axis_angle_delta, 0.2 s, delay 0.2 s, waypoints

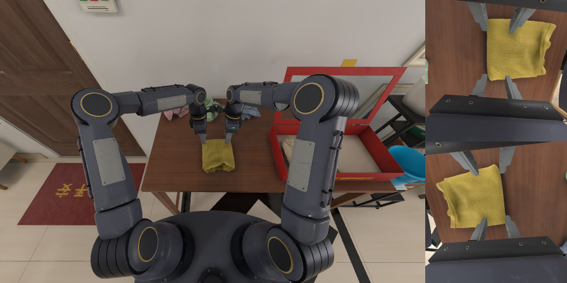R 498 -67 51, -17 12 -98, 99 -1 -17, 40. L 494 41 51, -18 -12 -98, -98 1 18, 40. Base. Head 0 54. Camera 46 0 650, 58 0 -81, 0 -100 0

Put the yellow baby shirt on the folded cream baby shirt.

right position: 0.3 0.1 -2.2; rotation: 0.22 -0.98 0.03 0.2
left position: 0.1 -0.4 -2.2
base: 0.0 0.0 0.0
head: 0.1 0.0
